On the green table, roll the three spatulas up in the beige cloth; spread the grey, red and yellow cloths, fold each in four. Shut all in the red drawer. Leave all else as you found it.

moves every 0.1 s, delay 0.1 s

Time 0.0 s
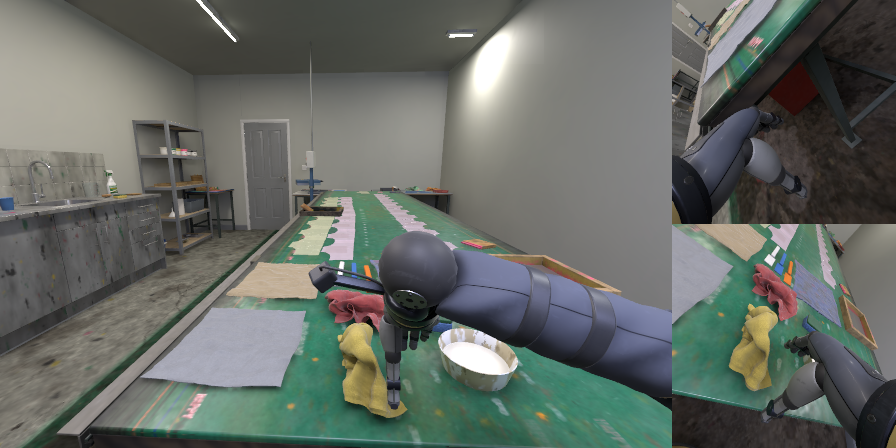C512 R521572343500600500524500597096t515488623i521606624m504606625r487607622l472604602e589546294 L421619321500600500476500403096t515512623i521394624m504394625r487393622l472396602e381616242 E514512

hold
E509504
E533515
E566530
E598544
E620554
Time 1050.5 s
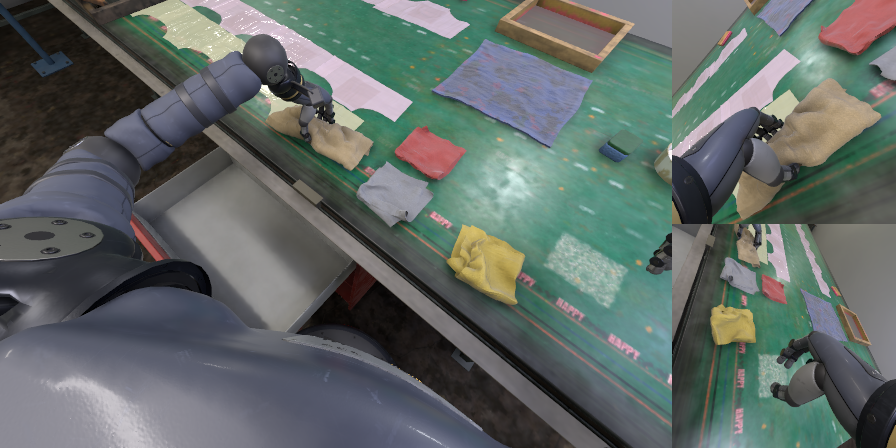C562 R610588277500600500470500595031t515524624i524569626m506570625r490540566l479539559e623558178 L488621380494600494432492427059t516483624i521404627m503415626r488414622l473412609e407587324 E522562

hold
hold
L500501500
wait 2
L500500500t500484497i500504500m501511498
L499499499t500483497i500505501m501512498
Lt500483497
L500500500t500484497i500503500m500512498r500501500l500501500
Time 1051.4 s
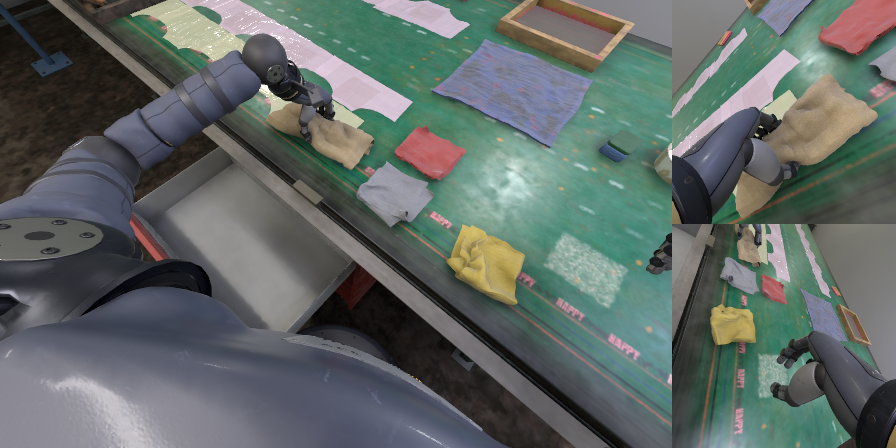C562 R610588277500600500470500595031t515524624i524569626m506570625r490540566l479539559e623558178 L488621380494600494432491427050t516477623i521405627m504421625r488414622l473412609e407587324 E522562

Lt500487497i500508500m500507499r500503500l500504500
L500503500t500493499i500506500m500504500r500504500l500504500
Li500504499m500503500r500504500l500504500
Lt501493499i500505500m500504500r500504500
Lt501491499i500506500m500504500r500503500l500503500
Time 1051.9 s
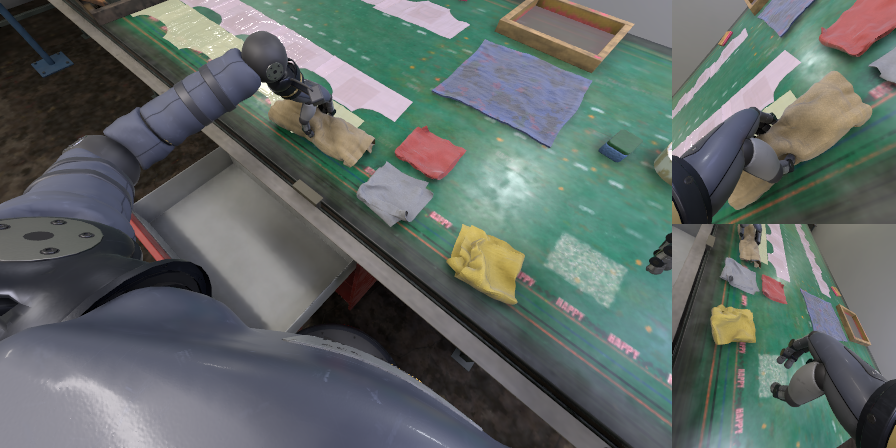C562 R610588278500600500470500595031t515524624i524569626m506570625r490540566l479539559e623558178 L488620380494600494432491427035t515469622i521410626m504430624r488419622l473417609e407587325 E522562

L500502500500500499500t501492499i500506500m500504500r500503500l500503500
Lt500497500i500501499r500503500l500503500
Lt500503501i500498499m500502500r500504500l500504500
Li500498499m500502500r500505500l500504500
Lt500501501m500502500
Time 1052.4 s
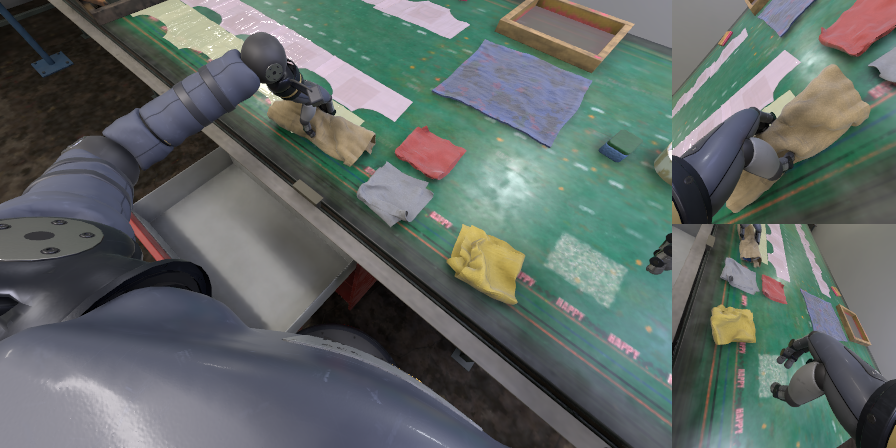C562 R610588278500600500470500595031t515524624i524569626m506570625r490540566l479539559e623558178 L488621380494600494432491427029t516467622i521413626m504434624r488424622l473423609e407587324 E522562

Lt500497500i500502500m500502500
Lt500495499i500502500m500502500l500501500
Lt500493499i500503501m500503500r500501500l500502500
Lt500492498i500504500r500502500
Lt501491498i500504500m500504499
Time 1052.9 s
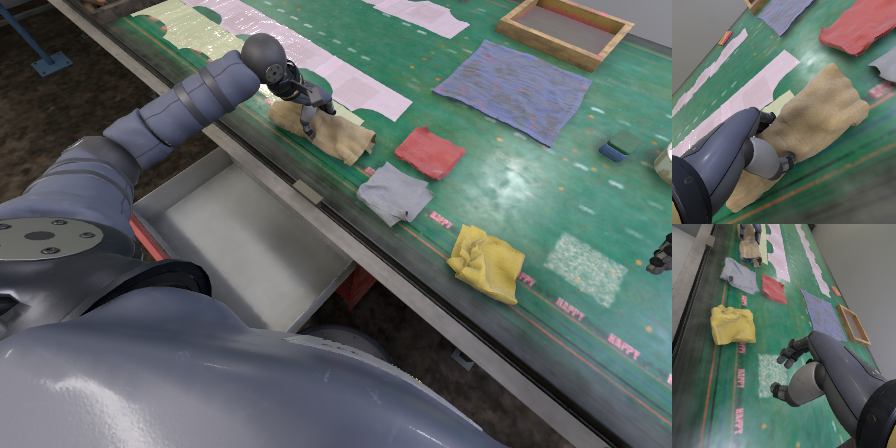C562 R610588278500600500470500595031t515524624i524569626m506570625r490540566l479539559e623558178 L488621380494600494432492427027t516467623i521415626m504435625r488427622l473426609e407587324 E522562

Lt501490498i500504500m500505499r500502500l500502500
Lt501489497i500504500m500506499r500502500l500502500
Lt501488496i500504499m501508498l500502500
Lt501486495i500505499m501509497r500502500l500502500
Lt501485495i500505499m501510497l500502500
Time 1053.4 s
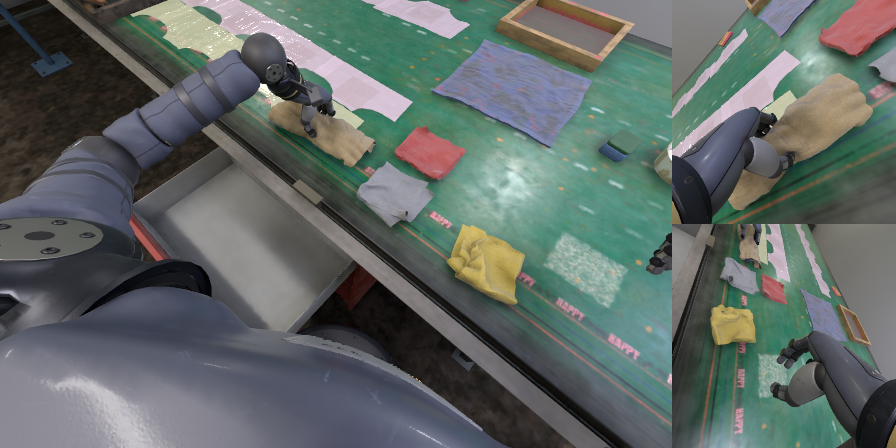C562 R610588278500600500470500595031t515524624i524569626m506570625r490540566l479539559e623558178 L488620380494600494432492427022t516465623i521421625m504434626r488430622l473428609e407587324 E522562

Lt501485495r500502500l500502500
Lt500490497i500500501m500509497
Lt500495499i500496501m500509498l500502500
Lt499497500m500508498
Lr500501500
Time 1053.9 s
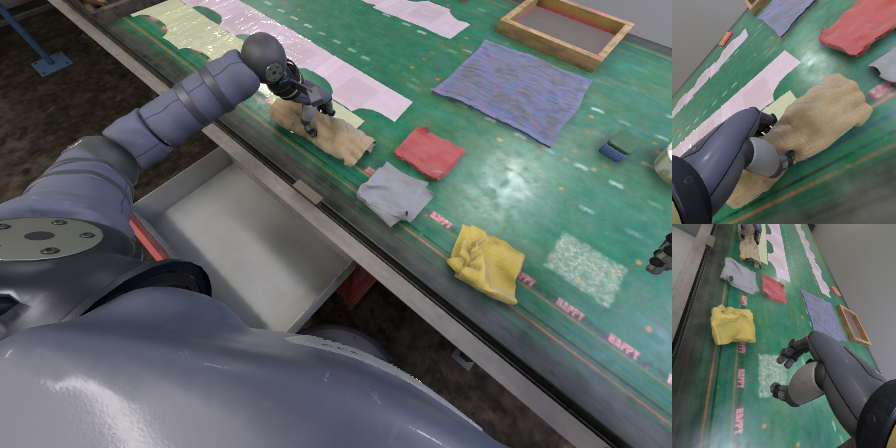C562 R610588278500600500470500595031t515524624i524569626m506570625r490540566l479539559e623558178 L488620380494600494432492427022t516465623i521422626m504434627r488432622l472430609e407587324 E522562

Lt500495499m500508498
Lt500493498i500501499
Lt500492498l500501500
Lt500494498
Li500499500r500501500
